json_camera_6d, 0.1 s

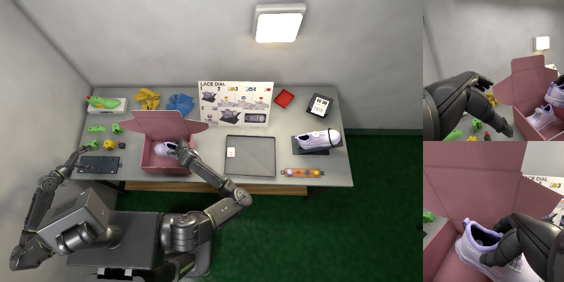R -189 36 1255, -54 26 80, 25 -86 45, 47, tips 13 8 104, 17 67 105, 3 69 106, -10 68 102, -23 64 91. L -570 80 1140, 70 -4 71, -1 100 6, 81, tips 13 10 103, 18 -89 104, 3 -90 105, -10 -90 102, -24 -88 86. Base. Camera 1389, -7 -37 -93
{"right": {"position": [-0.189, 0.036, 1.255], "rotation": [-0.805, -0.439, -0.399, 0.246, -0.859, 0.449], "gripper": 0.047, "thumb": [0.013, 0.008, 0.104], "index": [0.017, 0.067, 0.105], "middle": [0.003, 0.069, 0.106], "ring": [-0.010, 0.068, 0.102], "little": [-0.023, 0.064, 0.091]}, "left": {"position": [-0.570, 0.080, 1.140], "rotation": [0.715, 0.046, -0.697, -0.008, 0.998, 0.058], "gripper": 0.081, "thumb": [0.013, 0.010, 0.103], "index": [0.018, -0.089, 0.104], "middle": [0.003, -0.090, 0.105], "ring": [-0.010, -0.090, 0.102], "little": [-0.024, -0.088, 0.086]}, "base": [0.000, 0.000, 0.000]}

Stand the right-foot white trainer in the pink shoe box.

{"right": {"position": [-0.259, 0.046, 1.256], "rotation": [-0.857, -0.315, -0.408, 0.102, -0.879, 0.465], "gripper": 0.032, "thumb": [0.012, 0.039, 0.098], "index": [0.017, 0.052, 0.102], "middle": [0.004, 0.058, 0.103], "ring": [-0.010, 0.065, 0.102], "little": [-0.023, 0.064, 0.091]}, "left": {"position": [-0.570, 0.080, 1.140], "rotation": [0.714, 0.046, -0.698, -0.008, 0.998, 0.058], "gripper": 0.081, "thumb": [0.013, 0.010, 0.103], "index": [0.018, -0.089, 0.104], "middle": [0.003, -0.089, 0.105], "ring": [-0.011, -0.090, 0.102], "little": [-0.024, -0.088, 0.086]}, "base": [0.000, 0.000, 0.000]}
